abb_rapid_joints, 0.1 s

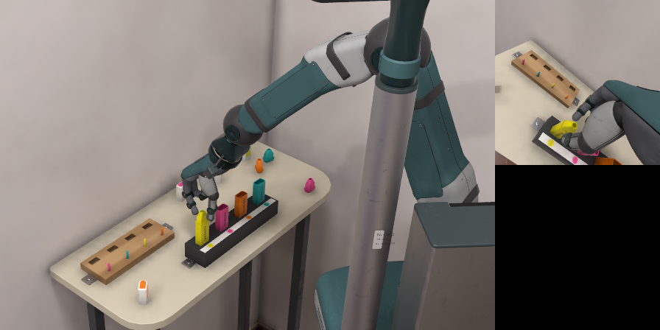R joints -50 18 118 16 7, 362 390 112, -16 -7 -98, 71 68 -17, 14, tips 15 26 125, 15 67 125, 7 44 73. Torso joints 574. Base. Camera -905 455 1083, 82 -10 -56, -10 -99 3
MoveAbsJ [-50.0,18.4,118.2,15.9,7.5], vmax, fine, tool0;
g_MoveTo 14.5;
Set_thumb [15.1,26.2,124.7];
Set_index [15.5,67.4,125.4];
Set_middle [6.6,43.9,72.9];
Set_torso [573.8];
Set_base [0.0,0.0,0.0];

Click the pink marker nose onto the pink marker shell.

MoveAbsJ [-48.5,15.2,116.3,21.9,6.0], vmax, fine, tool0;
g_MoveTo 19.0;
Set_thumb [15.2,22.8,124.7];
Set_index [15.4,69.8,125.4];
Set_middle [6.6,44.0,74.5];
Set_base [0.1,0.0,0.0];
